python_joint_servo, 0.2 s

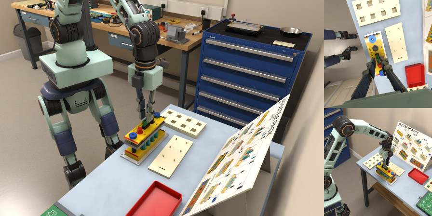R joints -6 29 0 101 0 49 78, 523 48 995, 1 -1 -100, 95 30 0, 19. Torso joints 406. Base. Camera 1076 -355 1488, -63 54 -56, 64 77 3
arm.servo_j([-0.106, 0.511, -0.007, 1.771, -0.003, 0.855, 1.365])
arm.gripper.move(0.019)
torso.move(0.406)
base.move(0.000, 0.000, 0.000)

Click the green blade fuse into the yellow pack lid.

arm.servo_j([-0.110, 0.436, -0.010, 1.778, -0.002, 0.922, 1.365])
arm.gripper.move(0.059)
